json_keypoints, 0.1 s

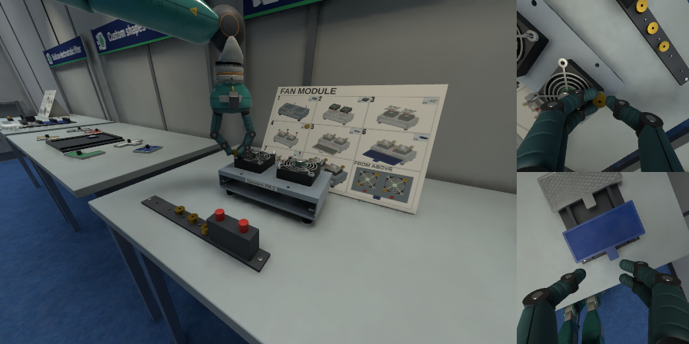R 367 -337 194, 25 -9 -96, -36 -93 -1, 47, tips 0 -33 145, 12 31 146, -12 31 146. L 504 317 121, 1 1 -100, -67 75 0, 9, tips 0 12 145, 12 -15 146, -12 -14 146. Base. Head 32 25. Camera 186 48 250, 77 48 -42, 53 -85 0
{"right": {"points": [337.3, -327.1, 309.3, 379.3, -306.0, 193.8, 355.0, -368.8, 193.2], "thumb": [0.0, -33.1, 145.1], "index": [11.5, 31.5, 146.4], "middle": [-11.5, 31.3, 146.4]}, "left": {"points": [503.0, 316.7, 240.8, 494.5, 328.4, 120.8, 514.1, 306.5, 120.8], "thumb": [0.0, 12.0, 145.5], "index": [11.5, -14.9, 146.3], "middle": [-11.5, -14.2, 146.4]}, "base": [0.0, 0.0, 0.000], "head": [0.555, 0.436]}

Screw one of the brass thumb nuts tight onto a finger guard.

{"right": {"points": [337.4, -326.9, 309.5, 379.5, -305.5, 194.0, 354.9, -368.9, 193.3], "thumb": [0.0, -33.4, 145.2], "index": [11.5, 31.8, 146.5], "middle": [-11.5, 31.7, 146.4]}, "left": {"points": [502.9, 317.9, 239.8, 498.0, 326.4, 119.8, 510.3, 310.7, 119.8], "thumb": [0.0, 2.2, 141.5], "index": [11.5, -5.8, 143.3], "middle": [-11.5, -5.7, 143.5]}, "base": [0.0, 0.1, 0.000], "head": [0.554, 0.436]}
